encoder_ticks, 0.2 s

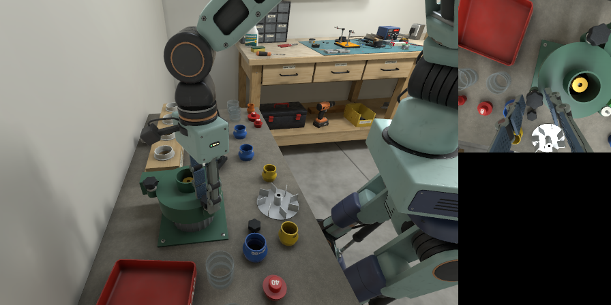R joints -44 34 -26 100 19 50 143, 483 212 147, -1 0 -100, 73 -69 -1, 40. Torso joints 376. Base. Camera 356 551 505, 18 -80 -57, -98 -21 -2
1542,2440,1755,3191,2268,2615,3677,40,376,0,0,2048

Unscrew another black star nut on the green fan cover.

1495,2456,1688,3192,2322,2624,3920,40,376,0,0,2048
